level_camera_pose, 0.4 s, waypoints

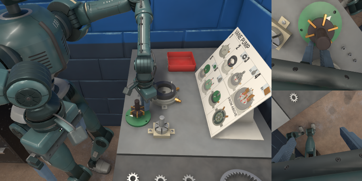R -180 391 235, 0 100 0, -37 0 -93, 110. L 8 585 566, 0 100 -1, -44 0 90, 17. Base. Camera 636, -4 66 75, 100 6 0
R455598309500600500463500407110 L502646392500600499456500590017 B500500500

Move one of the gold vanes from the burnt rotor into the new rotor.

L502646392500600499456500590000
